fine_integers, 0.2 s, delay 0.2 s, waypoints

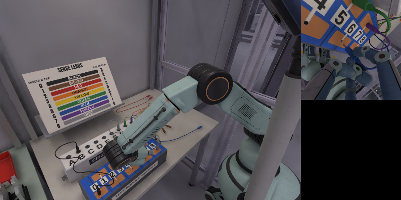R 313 338 140, 21 -65 -73, 21 -70 68, 20, tips 0 28 100, 13 6 145, -11 5 145. Base. Camera -48 664 742, 60 -59 -54, -68 -73 3
31266,33835,13971,23708,3510,1618,1982,0,2757,10049,1281,598,14497,-1077,533,14473,0,0,0

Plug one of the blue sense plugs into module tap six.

31495,33797,13374,23497,3612,1608,460,0,2755,10048,325,545,14098,-114,489,13999,37,65,8
